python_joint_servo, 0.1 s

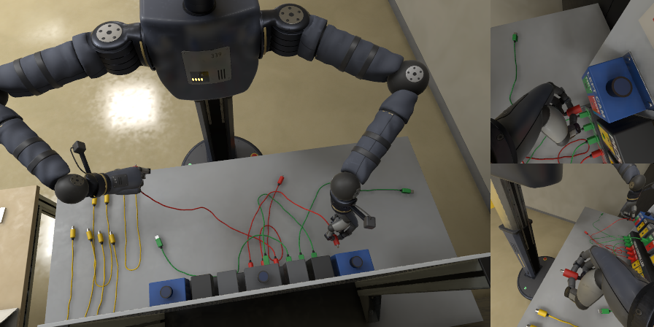R joints 90 77 -110 116 127 -69 -57, 302 -261 217, -42 0 -91, 0 100 0, 3, tips 17 34 106, 18 58 108, 6 45 62, -10 43 56, -22 42 51. L joints 88 58 -111 101 -117 59 -18, 577 300 162, 45 -50 -74, 3 -82 57, 4, tips 18 -33 106, 19 -59 107, 6 -45 63, -10 -42 56, -22 -42 51. Torso joints 853. Base. Camera 709 10 1108, -40 7 -91, 15 99 1
right.servo_j([1.573, 1.344, -1.925, 2.031, 2.216, -1.210, -0.993])
right.gripper.move(0.003)
right.move_thumb(0.017, 0.034, 0.106)
right.move_index(0.018, 0.058, 0.108)
right.move_middle(0.006, 0.045, 0.062)
right.move_ring(-0.010, 0.043, 0.056)
right.move_little(-0.022, 0.042, 0.051)
left.servo_j([1.536, 1.007, -1.938, 1.766, -2.042, 1.031, -0.319])
left.gripper.move(0.004)
left.move_thumb(0.018, -0.033, 0.106)
left.move_index(0.019, -0.059, 0.107)
left.move_middle(0.006, -0.045, 0.063)
left.move_ring(-0.010, -0.042, 0.056)
left.move_little(-0.022, -0.042, 0.051)
torso.move(0.853)
base.move(0.000, 0.000, 0.000)

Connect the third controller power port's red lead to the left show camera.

right.servo_j([1.574, 1.347, -1.924, 2.037, 2.213, -1.209, -0.989])
right.gripper.move(0.000)
right.move_thumb(0.019, 0.044, 0.102)
right.move_index(0.021, 0.044, 0.100)
right.move_middle(0.006, 0.045, 0.063)
right.move_ring(-0.010, 0.042, 0.056)
right.move_little(-0.021, 0.042, 0.050)
left.servo_j([1.518, 0.983, -1.936, 1.720, -2.039, 1.009, -0.331])
left.gripper.move(0.000)
left.move_thumb(0.020, -0.040, 0.103)
left.move_index(0.020, -0.052, 0.104)
left.move_middle(0.006, -0.044, 0.063)
left.move_ring(-0.010, -0.043, 0.055)
left.move_little(-0.021, -0.041, 0.052)
